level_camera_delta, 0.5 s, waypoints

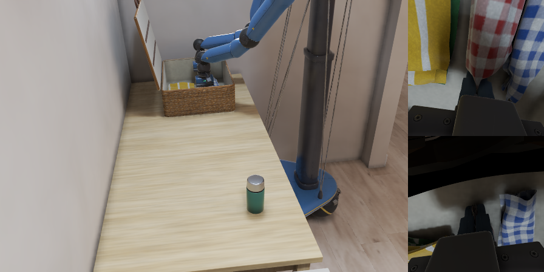R -65 897 2128, 0 100 0, 100 0 9, 7. L -45 897 1900, 0 100 0, 100 0 9, 7. Base. Camera 926, -3 52 86, 100 6 0

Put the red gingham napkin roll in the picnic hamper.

R501499499500500499537 L500499500501500500537 B500500500
